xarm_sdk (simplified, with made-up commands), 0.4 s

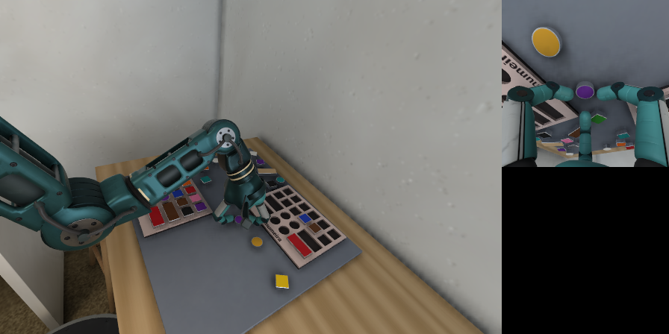R 521 26 19, 9 17 -98, -56 83 10, 40, tips 0 -28 136, 24 14 137, -24 14 136. Base. Camera 283 -324 476, 47 66 -58, 86 -50 12
arm.set_servo_cartesian([520.5, 25.6, 18.9, 174.4, 9.6, -147.0])
arm.set_gripper_position(229)
arm.move_thumb(0.0, -28.4, 136.3)
arm.move_index(24.2, 14.0, 136.6)
arm.move_middle(-24.5, 14.1, 136.2)
base.move(0.0, 0.0, 0.0)

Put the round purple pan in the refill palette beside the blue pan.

arm.set_servo_cartesian([521.1, 25.8, 14.7, 174.5, 9.6, -147.0])
arm.set_gripper_position(217)
arm.move_thumb(0.0, -25.4, 136.4)
arm.move_index(21.8, 12.5, 136.6)
arm.move_middle(-21.9, 12.8, 136.1)
